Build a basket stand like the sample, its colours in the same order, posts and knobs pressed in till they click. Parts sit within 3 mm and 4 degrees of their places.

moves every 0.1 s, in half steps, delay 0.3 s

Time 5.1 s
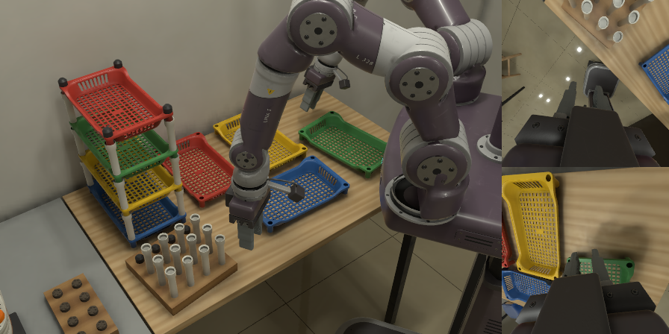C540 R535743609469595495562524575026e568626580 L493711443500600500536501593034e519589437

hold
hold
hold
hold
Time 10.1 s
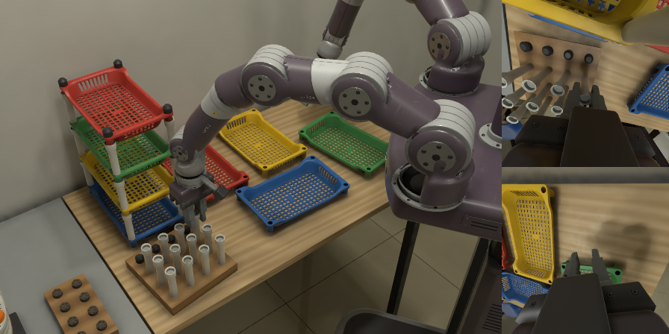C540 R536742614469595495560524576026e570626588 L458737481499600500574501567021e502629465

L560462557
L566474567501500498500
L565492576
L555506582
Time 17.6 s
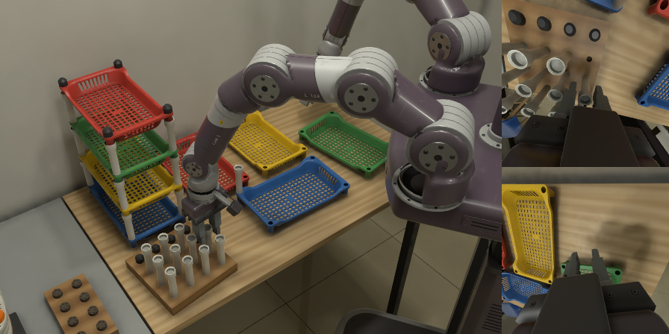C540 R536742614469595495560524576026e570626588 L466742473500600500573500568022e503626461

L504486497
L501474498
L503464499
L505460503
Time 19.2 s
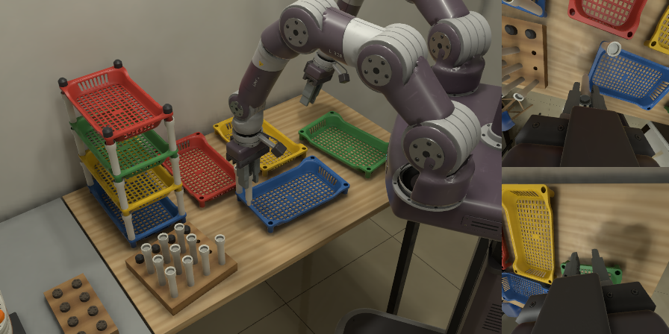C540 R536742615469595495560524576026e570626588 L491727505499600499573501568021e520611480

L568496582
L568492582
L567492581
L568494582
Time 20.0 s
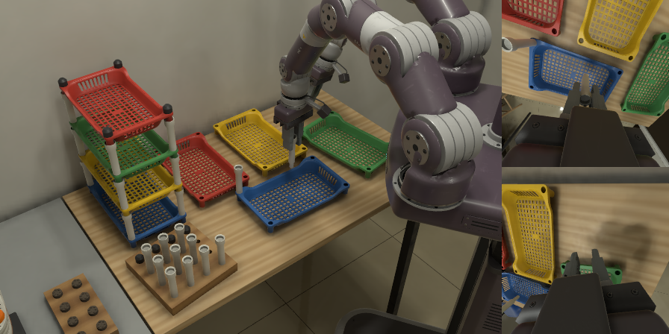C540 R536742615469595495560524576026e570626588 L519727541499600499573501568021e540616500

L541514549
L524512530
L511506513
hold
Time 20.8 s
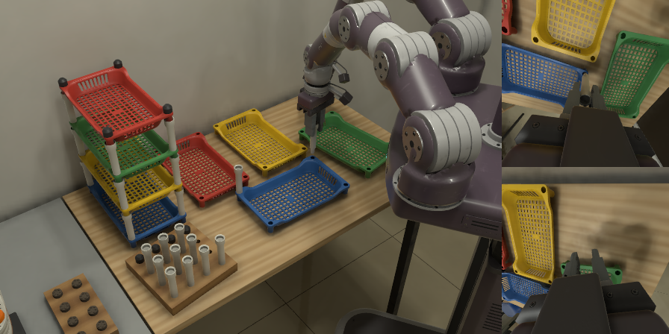C540 R536742614469595495560524576026e570626588 L533731560500600500573501568021e550627510

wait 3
L500496496
hold
hold
L502498497
hold
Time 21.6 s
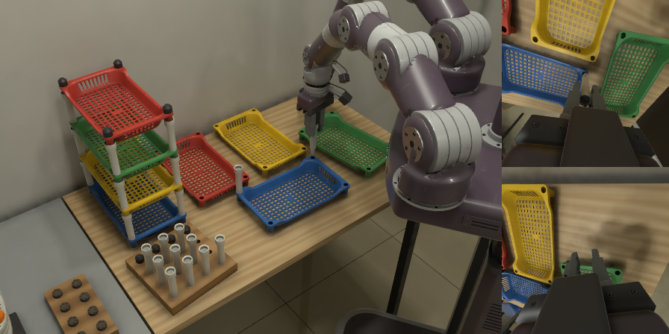C540 R536742615469595495560524576026e570626588 L533731559500600500573500568021e550627510

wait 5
L501502494
L503510490
L502518492
L502524497
L501528498
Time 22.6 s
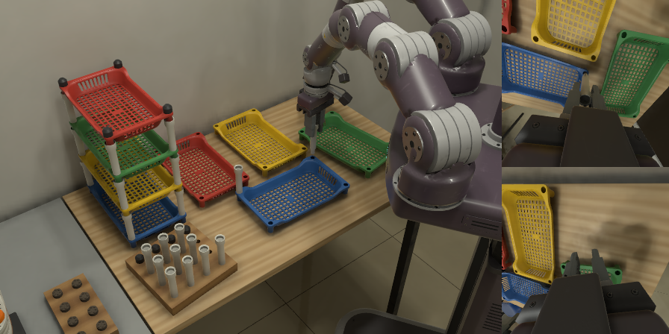C540 R536742615469595495560524576026e570626588 L533732559500600500573500568021e550628509

L502528497
L501524494
L502518492
L503518490
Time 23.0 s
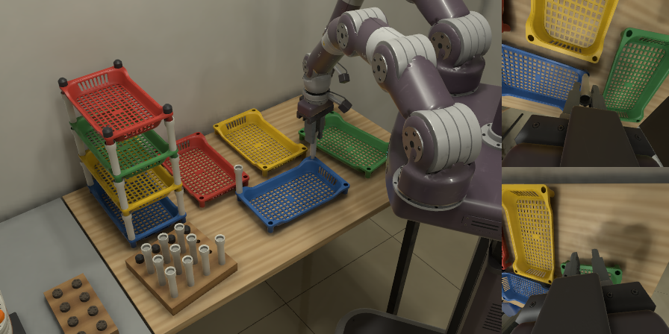C540 R536742615469595495560524576026e570626588 L534737558500600499573500568021e550631510

L503522486
L503522486
hold
hold
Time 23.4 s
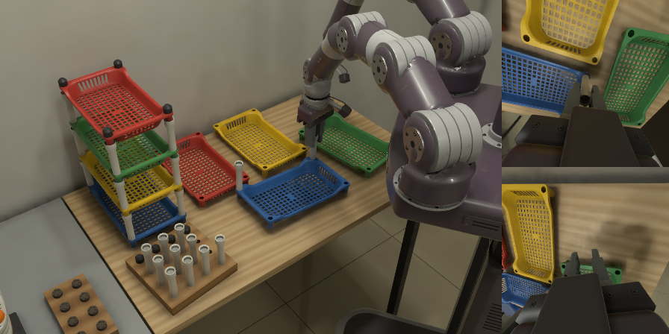C540 R536742614469595495560524576026e570626588 L534740558500600501573499568022e550634510

L502510492
L502500497498500499512
L502498497
hold
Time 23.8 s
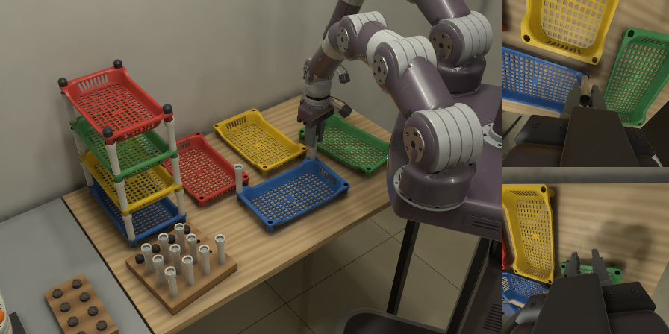C540 R536742614469595495560524576026e570626588 L534740558500600501573500568022e550634510

L502496497
L502494497
L501482498
L501470498
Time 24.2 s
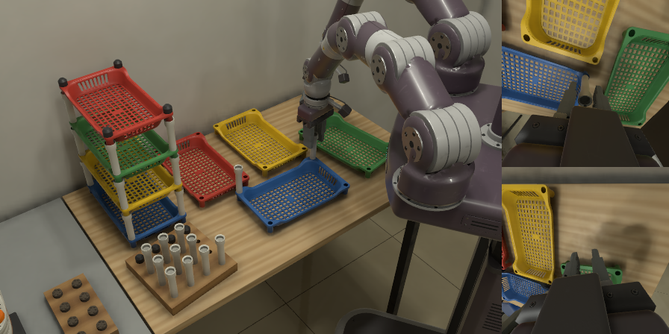C540 R536742615469595495560524576026e570626588 L534740558500600500573500568034e550634510

L500460496
L499458493
L489466478
L474478460
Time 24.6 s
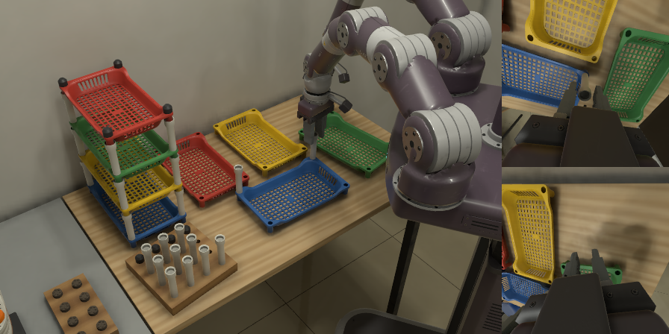C540 R536742615469595495560524576026e570626588 L534736558500600500573500568034e550631510

L460484436
L448486418
L442488408499502502500
L439490404
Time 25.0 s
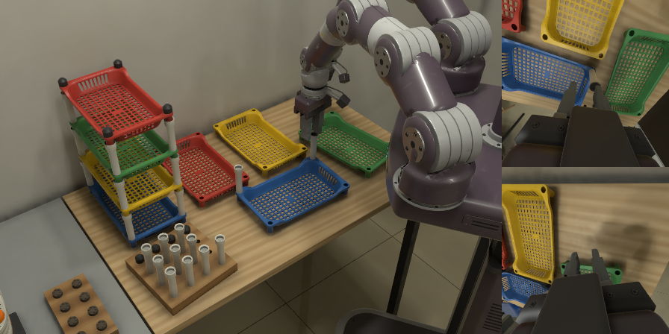C540 R536742615469595495560524576026e570626588 L530729553500600500573500568034e548623507

L439490404
L438490406
L440492407
L439494404
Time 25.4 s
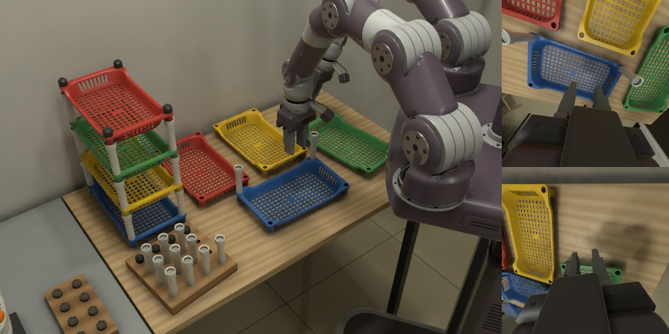C540 R536742614469595495560524576026e570626588 L518727533500600501574500567034e540614498

L439494404
L439494404
L442494408
L445494410499500502500
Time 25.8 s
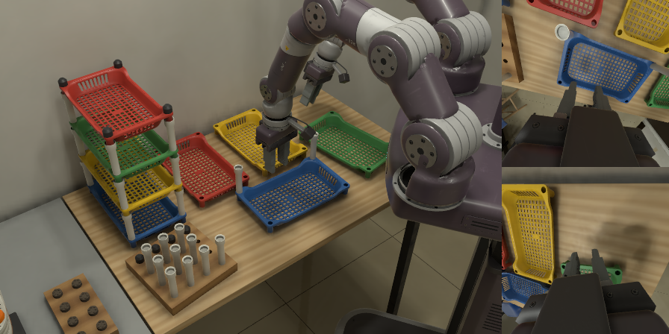C540 R536742615469595495560524576026e570626588 L505726514500600501574499567034e531609488

L444496409
L442500408
L438508406
L437516407
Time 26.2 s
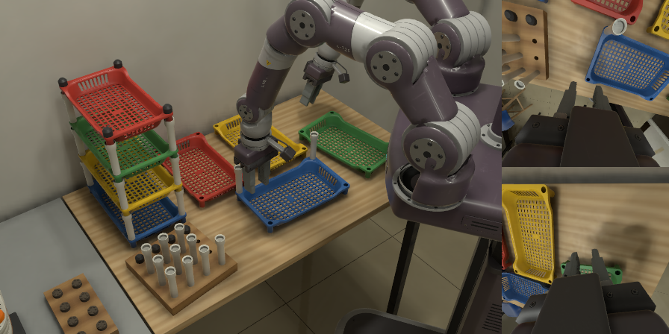C540 R536742615469595495560524576026e570626588 L493725495500600501574499567034e522606476

L442522412
L449524423
L463522443
L477516464
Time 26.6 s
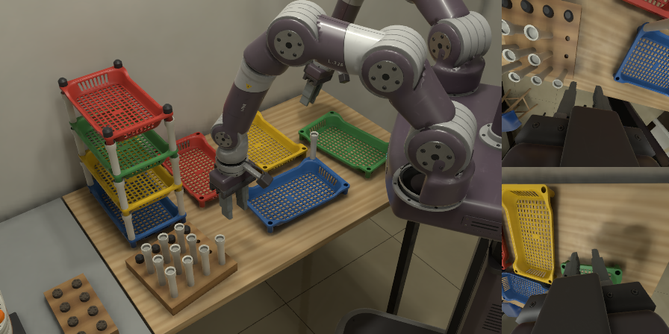C540 R536742614469595495560524576026e570626588 L480727475500600501574499567034e513608463

L489508482
hold
hold
hold
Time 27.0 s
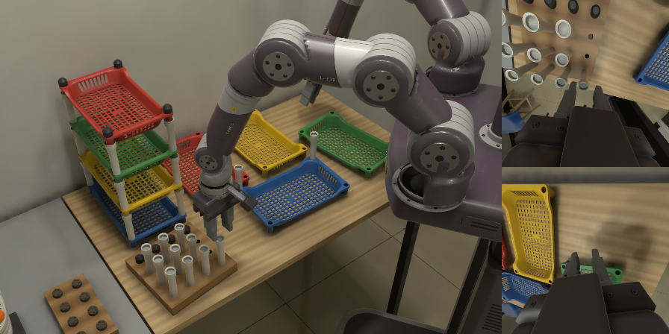C540 R536742614469595495560524576026e570626588 L473731465500600501574499567034e508613456

hold
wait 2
L502508497
L503520495
L503534495
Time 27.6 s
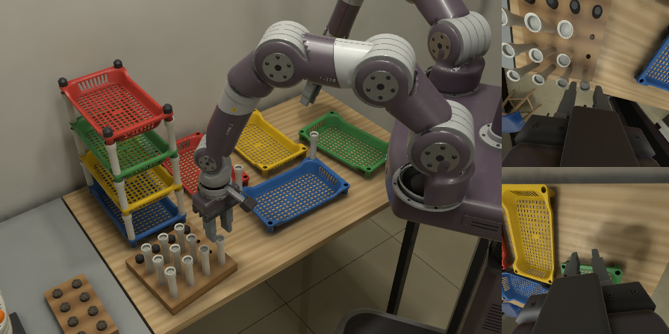C540 R536742614469595495560524576026e570626588 L473731465500600500574500567034e507613455

L502544497
L501540498
L501526498499500502500
L501512498
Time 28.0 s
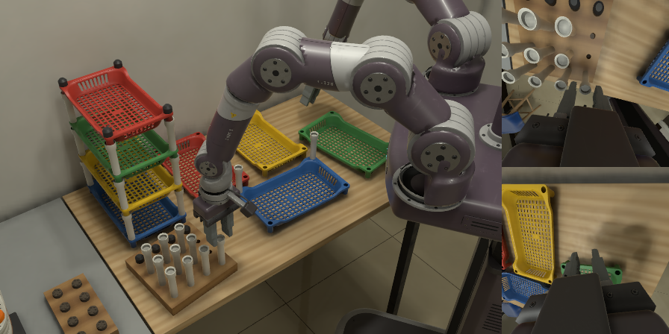C540 R536742614469595495560524576026e570626588 L474736464500600500574500567034e506617455

hold
hold
L501498498500500500466
hold
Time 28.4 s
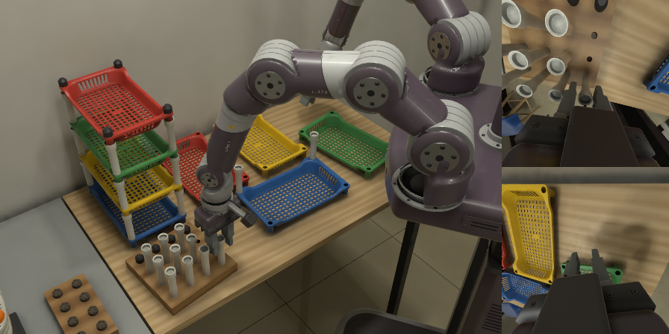C540 R536742614469595495560524576026e570626588 L474742464500600500574500567034e504622456

L501498498
hold
hold
hold
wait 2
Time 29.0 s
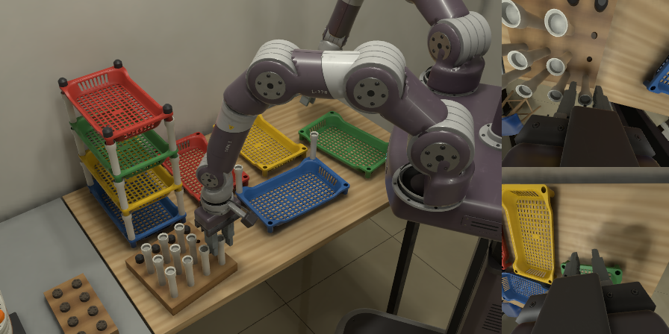C540 R536742614469595495560524576026e570626588 L474742464500600500574500567034e505622456

L501496498
L501484498
L503472499
L505462498500502500500
L510456503500504500500
L528456520500510500500
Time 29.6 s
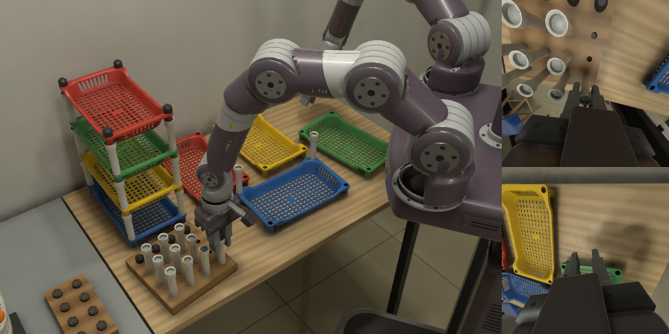C540 R536742614469595495560524576026e570626588 L473741464500600500574501567021e505621456

L548458536501514498500
L567460552501520498500
L580464561501522498500
L585470564500522500500
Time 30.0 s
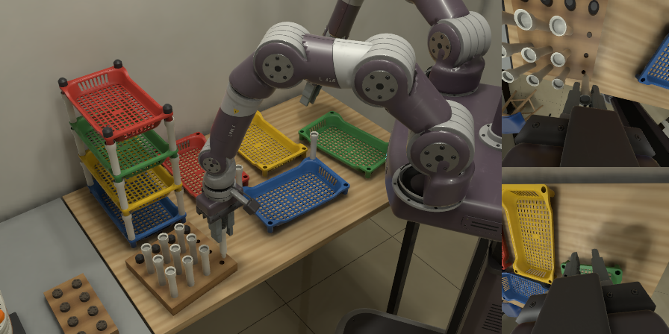C540 R536742614469595495560524576026e570626588 L476732466499600500576501564021e509613457

L587480565501524498500
L589490566501524498500
L588498568501524498500
L588506568501524498500
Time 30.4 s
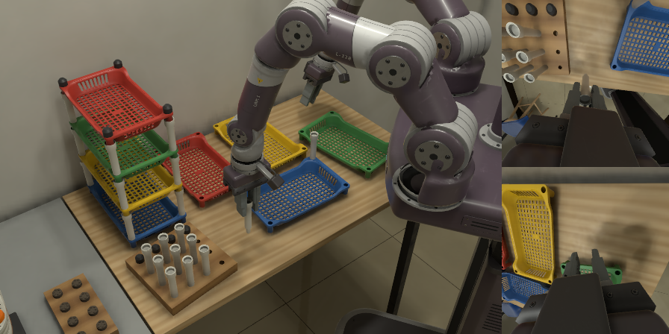C540 R536742615469595495560524576026e570626588 L492725479499600499585501552021e519604466

L589510566501524498500
L589510566501524498500
L589508566501524498500
L590506569501522498500
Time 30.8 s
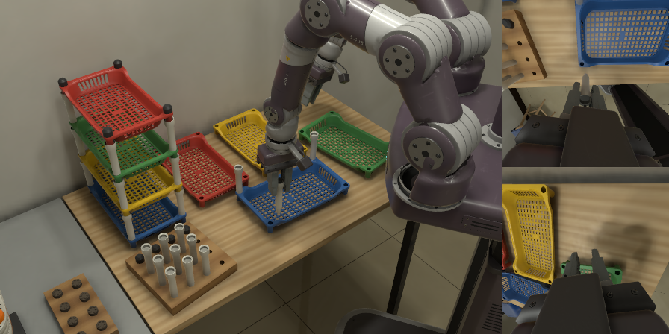C540 R536742615469595495560524576026e570626588 L510724494499600499593501536021e530601477

L590506569502522497500
L590508569502524497500
L587512565501524498500
L582516562503522499500
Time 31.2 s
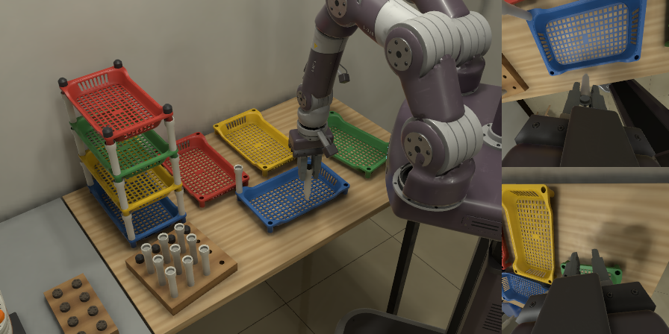C540 R536742615469595495560524576026e570626588 L528726509499600499598502520021e542603488

L576518557503520499500
Re501502498 L557516541501514498500e534520533
L535510524501508498500
L516506512
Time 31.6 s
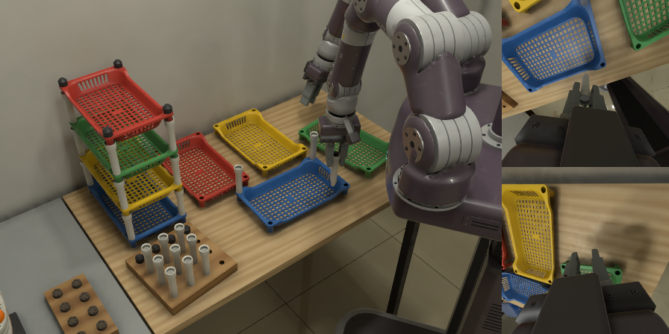C540 R536742615469595495560524576026e570626588 L546728523499600499600501503021e555607497

L505502503501502498500
hold
hold
hold
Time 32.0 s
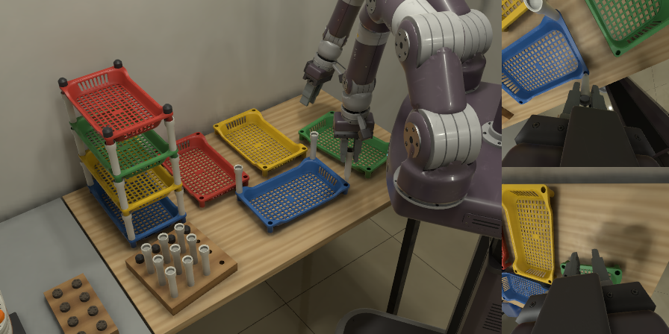C540 R536742615469595495560524576026e570627588 L554731530499600499600500496021e560610502

hold
hold
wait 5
L499504493
L499510490
